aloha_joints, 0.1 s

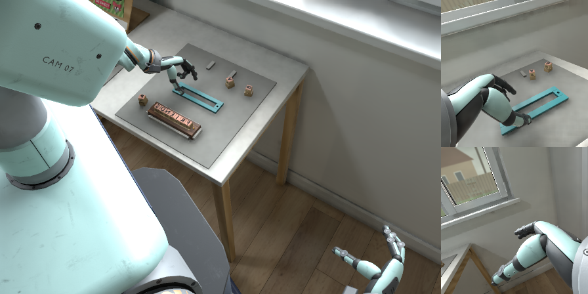R joints -10 55 -16 124 60 -16 63, 388 -209 164, 24 87 -43, 97 -24 6, 81, tips 13 -10 103, 18 89 104, 3 90 105. L joints -7 82 -33 106 10 -13 115, 368 418 45, 19 -46 -87, -92 -38 0, 33, tips 13 -8 105, 13 -71 105, 5 -36 62. Torso joints 289. Base. Camera 85 -278 832, 26 49 -84, 84 -55 -6
[-0.115, 1.425, -0.582, 1.848, 0.169, -0.224, 2.003, 0.41, 0.013, -0.008, 0.105, 0.013, -0.071, 0.105, 0.005, -0.036, 0.062, -0.173, 0.955, -0.274, 2.156, 1.055, -0.286, 1.104, 1.00, 0.013, -0.010, 0.103, 0.018, 0.089, 0.104, 0.003, 0.090, 0.105, 0.289, 0.000, 0.000, 0.000]

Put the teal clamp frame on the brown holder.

[-0.102, 1.407, -0.594, 1.840, 0.169, -0.231, 1.996, 0.41, 0.013, -0.008, 0.105, 0.013, -0.070, 0.105, 0.005, -0.036, 0.063, -0.173, 0.955, -0.274, 2.156, 1.055, -0.286, 1.104, 1.00, 0.013, -0.010, 0.103, 0.018, 0.089, 0.104, 0.003, 0.090, 0.105, 0.289, 0.000, 0.000, 0.000]
